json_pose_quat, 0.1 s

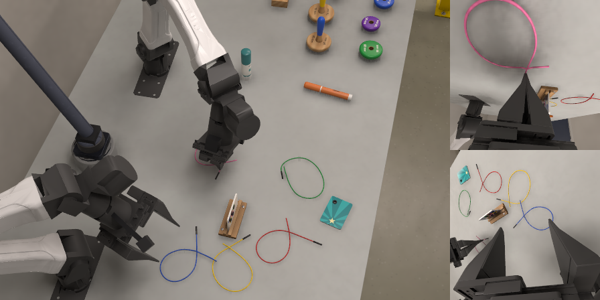R 253 -241 135, 53 14 -84, -32 -88 -35, 75. L 300 22 27, -9 -43 -90, 98 -18 0, 0. Camera 544 -771 1278, -16 55 -82, 97 23 -4
{"right": {"position": [0.253, -0.241, 0.135], "rotation": [0.131, -0.936, 0.207, -0.253], "gripper": 0.075}, "left": {"position": [0.300, 0.022, 0.027], "rotation": [0.143, 0.749, 0.622, -0.176], "gripper": 0.000}}

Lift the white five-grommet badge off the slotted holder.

{"left": {"position": [0.297, 0.019, 0.016], "rotation": [0.145, 0.750, 0.620, -0.176]}}
